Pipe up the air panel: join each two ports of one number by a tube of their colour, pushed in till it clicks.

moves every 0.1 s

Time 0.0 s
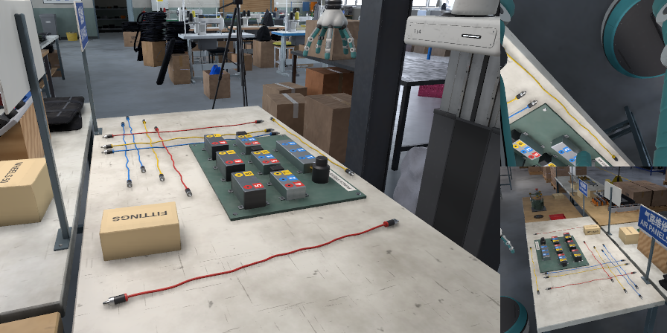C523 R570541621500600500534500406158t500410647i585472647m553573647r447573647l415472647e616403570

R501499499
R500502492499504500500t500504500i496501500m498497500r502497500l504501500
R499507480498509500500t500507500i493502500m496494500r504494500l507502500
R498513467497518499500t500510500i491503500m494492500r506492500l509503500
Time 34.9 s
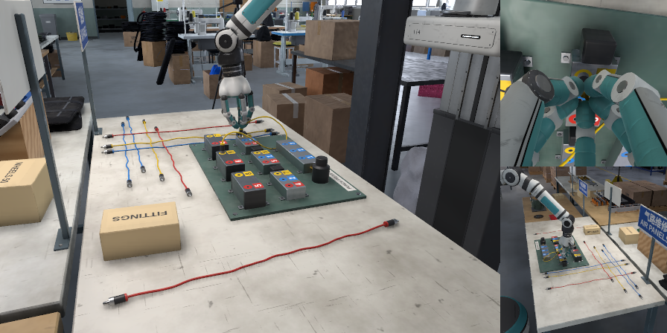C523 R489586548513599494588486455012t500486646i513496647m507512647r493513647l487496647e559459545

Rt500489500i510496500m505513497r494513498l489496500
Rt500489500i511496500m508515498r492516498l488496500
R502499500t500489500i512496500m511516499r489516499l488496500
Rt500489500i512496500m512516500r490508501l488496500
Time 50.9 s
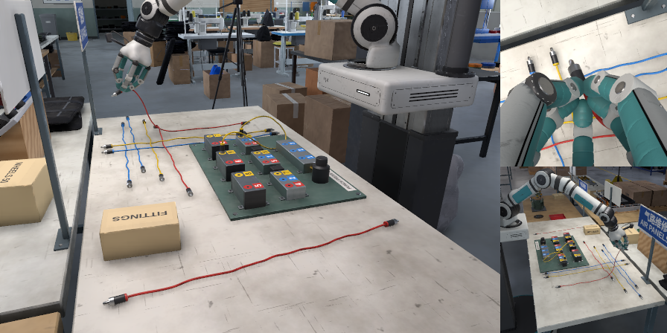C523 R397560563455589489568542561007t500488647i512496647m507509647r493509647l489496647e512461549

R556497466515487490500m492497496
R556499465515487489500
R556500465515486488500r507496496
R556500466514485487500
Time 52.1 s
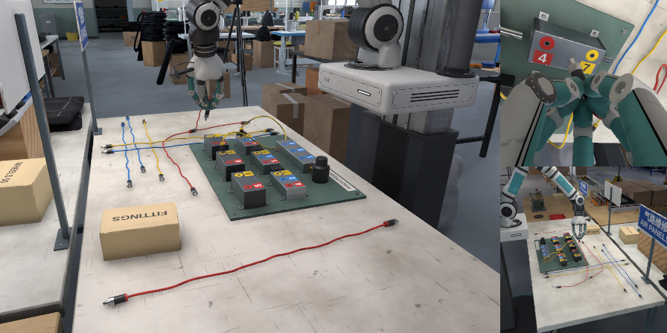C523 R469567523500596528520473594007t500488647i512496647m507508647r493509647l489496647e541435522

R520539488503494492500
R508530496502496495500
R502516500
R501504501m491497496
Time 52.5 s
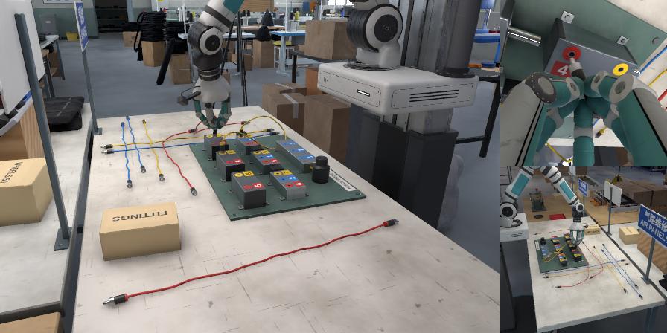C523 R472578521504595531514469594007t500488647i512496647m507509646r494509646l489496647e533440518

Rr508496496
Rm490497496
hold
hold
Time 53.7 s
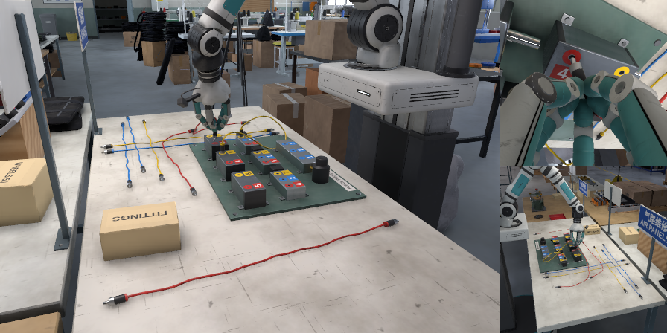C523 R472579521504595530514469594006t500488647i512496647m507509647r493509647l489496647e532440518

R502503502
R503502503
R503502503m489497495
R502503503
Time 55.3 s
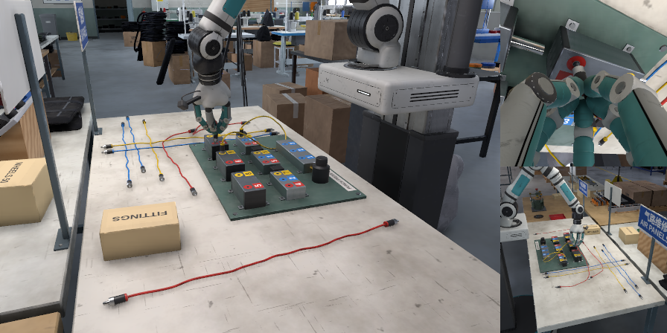C523 R472581520504596527514473595007t500488647i512496647m506509647r493509647l488496647e531441518

R500501499493500501500
R500501499493500501500
R499501498493500501500
R499502498494500501500m491496495
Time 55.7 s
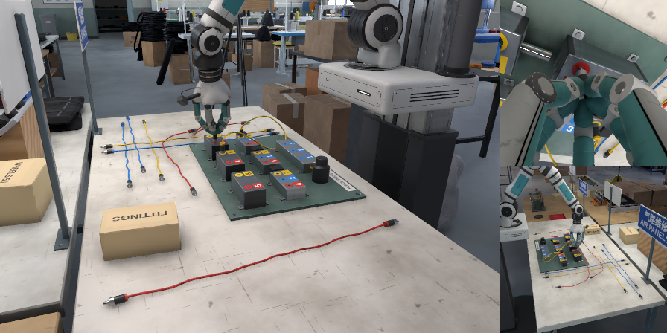C523 R472581519503598518515482597006t500488647i512496647m506509646r494509647l489496647e532440520

R499502500495500501500r510495495
R501505501
R502508501
R503509501499500500500
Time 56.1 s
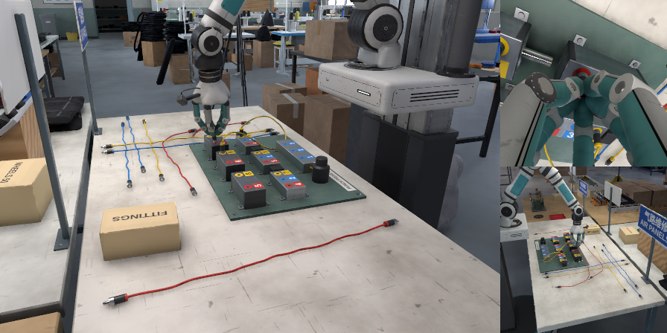C523 R471582518502599514515486598004t500488647i512495647m506507645r495507645l488496647e532440521

R503510501
R504513501m491499497
R504514501r508498497
R503511501m490500498
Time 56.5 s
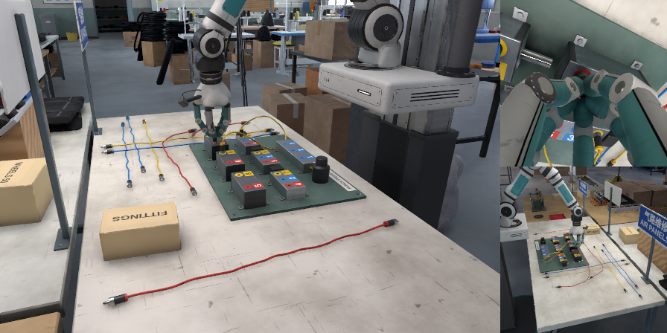C523 R472584519501599514515486598004t500488647i512495647m506507645r495507645l488496647e531441521

R502511500r508498498
R502511500m491500499r508499498
Ri498502499m491500499r508499498
Rm491501499r508499498
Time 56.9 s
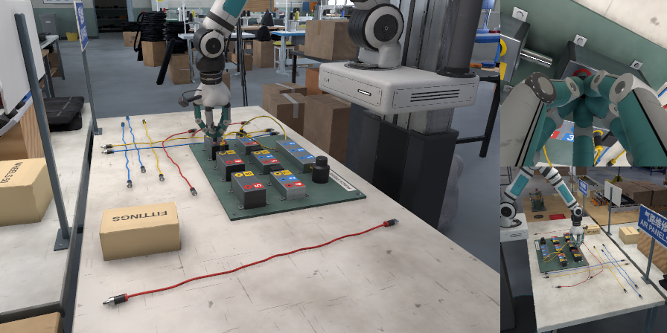C523 R472584519501599514515486598005t500488647i512495647m506507645r494508646l488496648e531441521

hold
R501507500i498501499m492501499r508499498l502501499
R501503499m492501500r508500499
R500500499m492501500
R500497500t500499499i500500499m493503499r507501498l500500499
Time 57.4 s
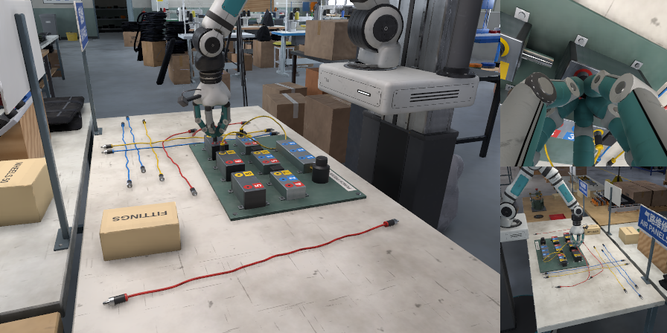C523 R472583518502599514515486598006t500488647i512496647m505509647r493509647l488496648e532440521

R500498500t500496499i504499499m497505498r505503497l496499499
R501500501t500492500i507498499m500509498r502507497l493498499
Rt500490500i510497500m503512498r499511497l490497500
Rt500489500i511497500m506516498r496514498l489496500
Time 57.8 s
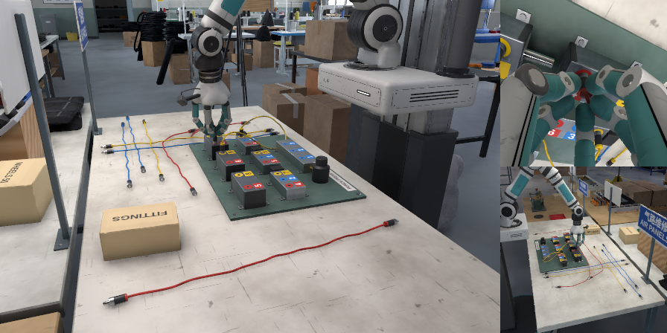C523 R471583518502599514515486598019t500481646i517494646m508514646r492514645l483494646e532440521

Rt500489500i511496500m509518498r493516498l489496500
Rt500489500i511496500m511519499r490517499l489496500
Rt500490500i511497500m511514500r489511501l490497500
Rm507503502r493502502
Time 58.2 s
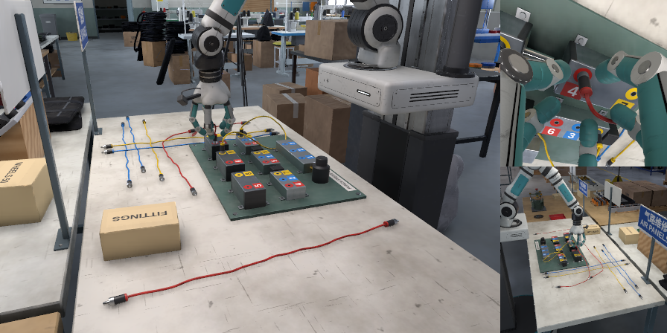C523 R471582518502599514515486598056t500467646i530490646m518534644r483532644l470490646e532440521

R500499500m503496502r496498502
Rm500494502
R501496501r500498501
R501491501
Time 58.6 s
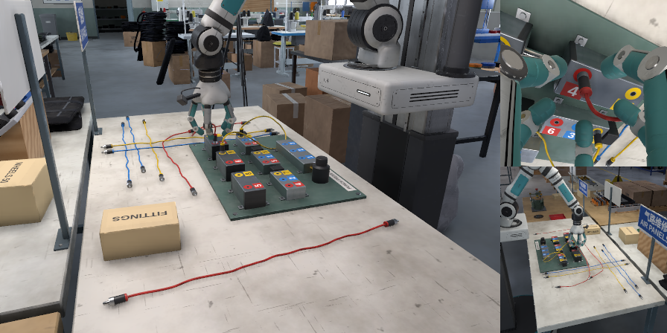C523 R471582518502599514515486598057t500464646i534489646m521530646r479530646l467489646e532440522

R501479501
R501469501
R501466501
R501471501
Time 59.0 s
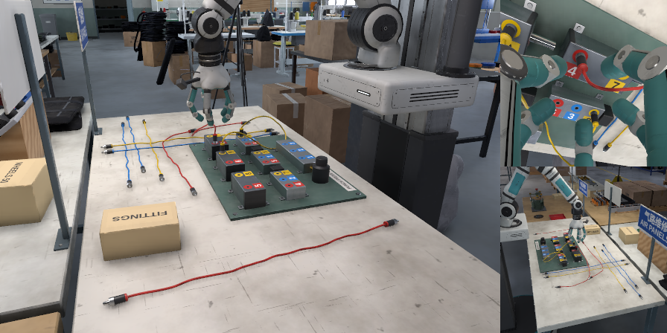C523 R472570518502599514515486598056t500464646i535489646m521529646r479529646l466489646e540435523

R500483501
R500494500
hold
hold
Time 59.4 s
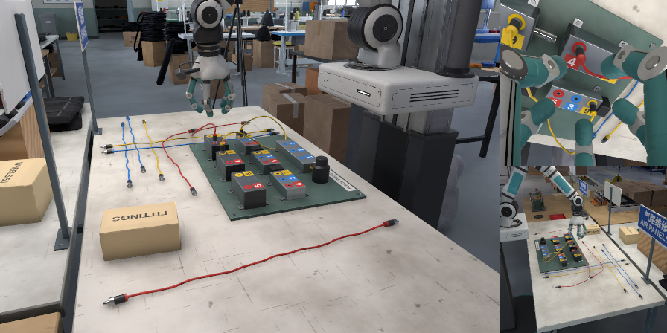C523 R471566518502599514515486598056t500464646i535489646m521529646r479529646l466489646e543433523

B500499500
B502492500
B506479500
B510464500
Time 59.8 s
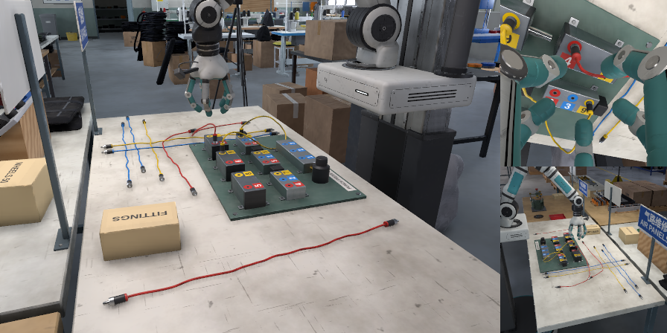C523 R470566521502599514515486598056t500464646i535489646m521529646r479529646l466489646e540433527

B513453500
B514447500
B514447500
B513453500
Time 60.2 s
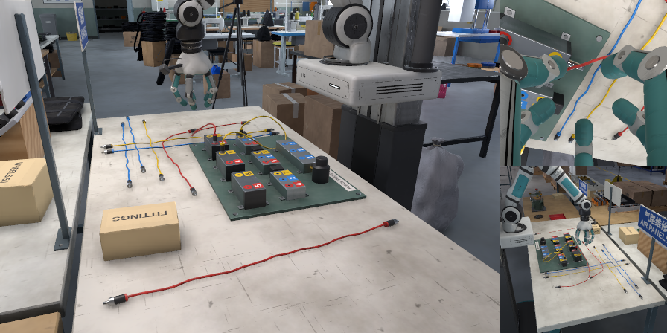C523 R455566541502599514515486598056t500464646i535489646m521529646r479529646l466489646e527434546

B511463500
B507476500
hold
hold
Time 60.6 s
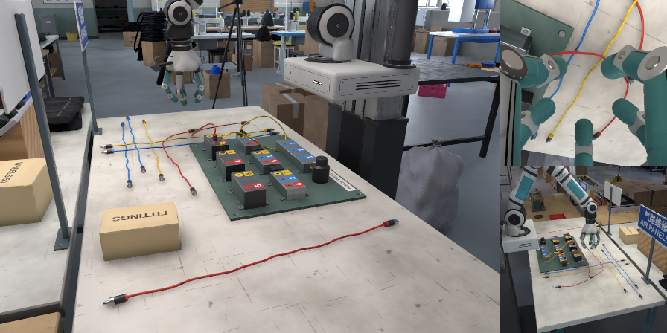C523 R448566551502599513515486598056t500464646i535489646m521529646r479529646l466489646e520433556

hold
hold
hold
hold
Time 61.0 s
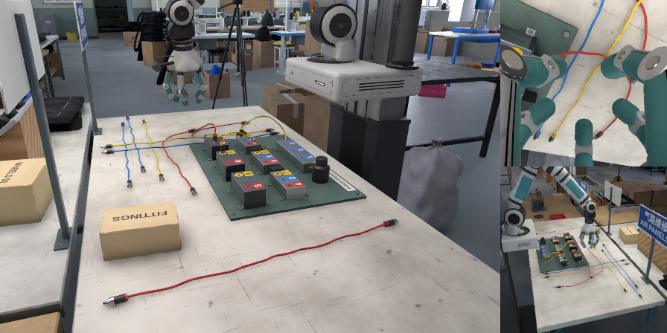C523 R449566550502599514515486598056t500464646i535489646m521529646r479529646l466489646e520434555

hold
hold
hold
R506503511500494497500
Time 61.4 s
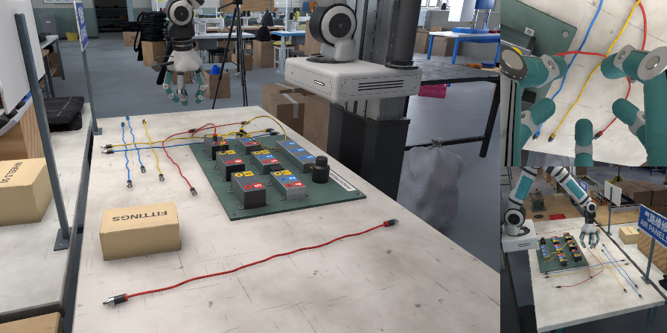C523 R449566550502599514513486598056t500464646i535489646m521529646r479529646l466489646e520433555

R512508523499487494500
R516511532497480490500
R518512536496475487500
R518512535495472485500
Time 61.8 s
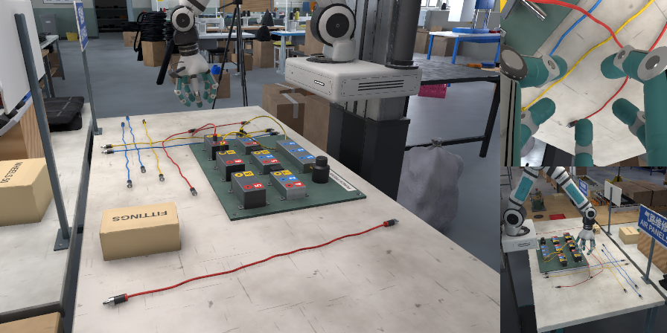C523 R456571564515598512479491597056t500464646i535489646m521529646r479529646l466489646e517435560

R516511532494470485500
R515511530493470486500
R515511529492471486500
R515510529490471485500
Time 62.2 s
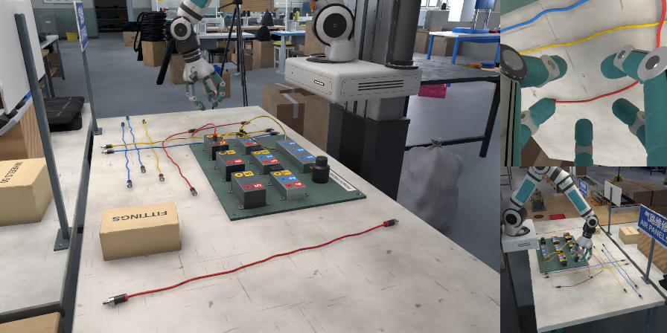C523 R463576578531594511438511578056t500464646i535489646m521529646r479529646l466489646e510439565

R515510529489471485500
R515510529488472486500
R515510528487473486500
R516511529485473486500
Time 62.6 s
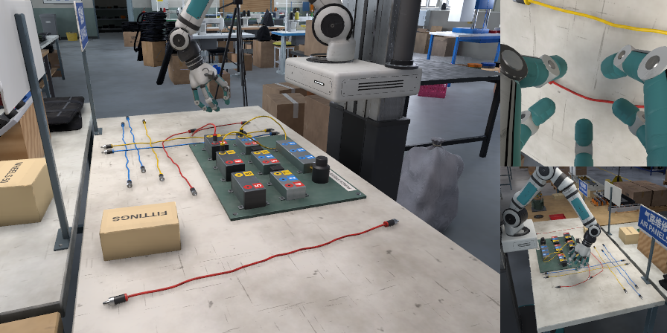C523 R470581590548587510418540541056t500464646i535489646m521529646r479529646l466489646e503445572

R517512532484474486500
R518512534483475487500
R518513535484477488500
R516511530487482490500
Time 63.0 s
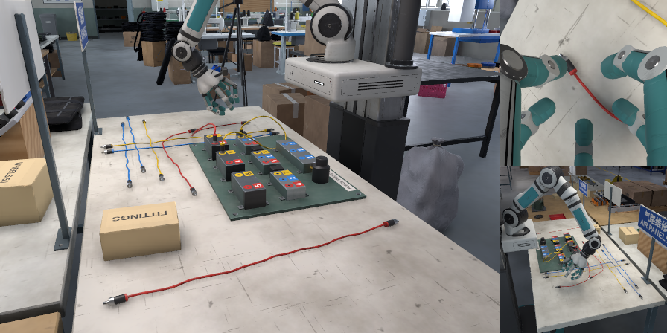C523 R477587606561579508421561499056t500464646i535489646m521529646r479529646l466489646e496453581

R513508523491488494500
R508504512496494497500
hold
hold
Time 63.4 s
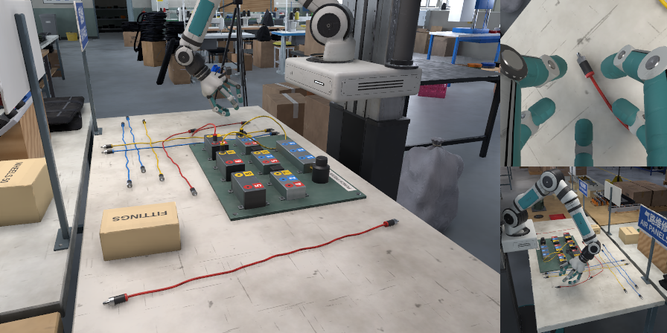C523 R480588610564577509424564489056t500464646i535489646m521529646r479529646l466489646e495456585

hold
hold
hold
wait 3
R510510501t500503500i498500500m499498500r502497500l503501500
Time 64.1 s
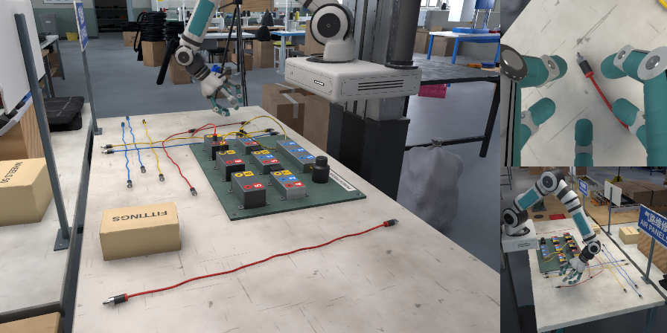C523 R480589610563577509424564489056t500464646i535489646m521529646r479529646l466489646e495456585

R519521503t500506500i494501500m497495500r504495500l506502500
R518523504500501500500t500509500i491502500m495492500r505492500l509503500
R512519503t500504500i491503500m497495500r502496500l504501500
R507516501t500504500i496501500m497496500r503496500l504501500
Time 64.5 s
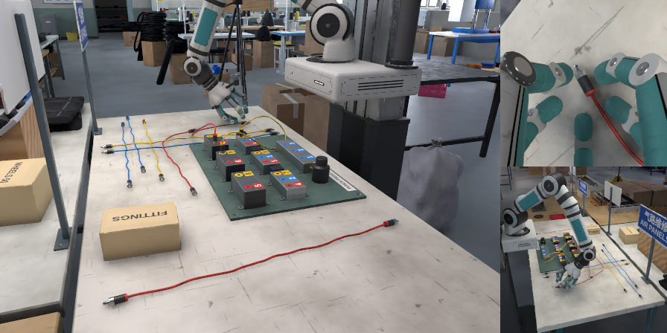C523 R487598612564576508424564490041t500472646i526491646m517523646r483523646l473491646e492461588

R503513500t500505500i496502500m497496500r503496500l505502500
R501507500t500508500i494502500m495493500r505493500l508503500
R500503500t500510500i491503500m494494501r506493501l510503500
R500503500t500511500i489503500m493493501r507493501l511503500
